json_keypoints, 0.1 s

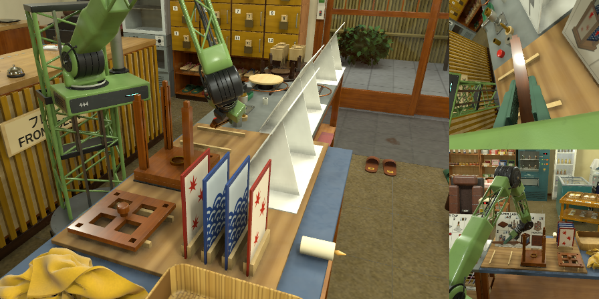R 718 230 107, -53 50 -69, 85 35 -39, 19. Base. Camera 1645 -513 566, -71 56 -43, 61 79 1
{"arm": {"points": [780.8, 169.4, 189.3, 701.2, 222.9, 114.5, 734.3, 236.5, 99.2]}, "base": [0.0, 0.0, 0.000]}

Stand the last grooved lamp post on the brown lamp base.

{"arm": {"points": [795.5, 168.5, 206.3, 711.5, 212.5, 131.3, 734.5, 218.0, 114.4]}, "base": [0.0, 0.1, 0.000]}
